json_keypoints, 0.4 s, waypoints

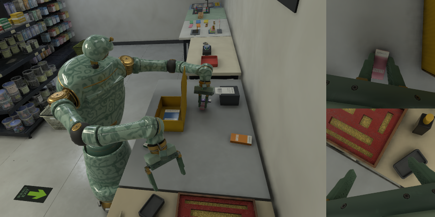R 763 -289 127, 39 -18 -90, -43 -90 -1, 110. L 618 329 30, 6 -31 -95, -99 -15 -1, 27. Base. Camera 1075 -704 805, -49 66 -57, 84 54 -9
{"right": {"points": [716.7, -267.2, 235.9, 791.3, -229.9, 127.8, 735.1, -347.2, 126.9]}, "left": {"points": [610.6, 365.9, 144.1, 594.6, 325.1, 30.0, 640.6, 332.2, 30.5]}, "base": [0.0, 0.0, 0.000]}

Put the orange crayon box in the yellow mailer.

{"right": {"points": [716.4, -267.3, 236.2, 791.0, -230.0, 128.2, 734.8, -347.3, 127.2]}, "left": {"points": [616.8, 367.5, 251.0, 593.7, 331.1, 136.8, 638.0, 328.2, 137.4]}}
